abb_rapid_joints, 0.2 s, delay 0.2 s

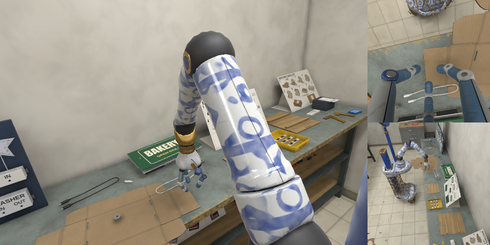R joints 10 32 -5 107 4 40 -64, 500 -102 91, 1 0 -100, 68 73 1, 38, tips 0 -27 147, 23 13 147, -23 13 147. Torso joints 586. Base. Camera -52 219 594, 81 -47 -36, -53 -84 -10
MoveAbsJ [9.6,32.5,-4.7,106.5,4.1,40.4,-63.8], vmax, fine, tool0;
g_MoveTo 37.9;
Set_thumb [0.0,-27.2,146.5];
Set_index [23.4,13.3,146.6];
Set_middle [-23.2,13.3,146.5];
Set_torso [585.8];
Set_base [0.0,0.0,0.0];

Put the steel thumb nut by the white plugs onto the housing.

MoveAbsJ [9.6,32.7,-4.8,106.3,4.0,40.5,-63.8], vmax, fine, tool0;
Set_thumb [0.0,-27.5,146.3];
Set_index [23.2,13.2,146.1];
Set_middle [-23.2,13.4,146.1];
Set_base [44.2,-45.2,-0.1];
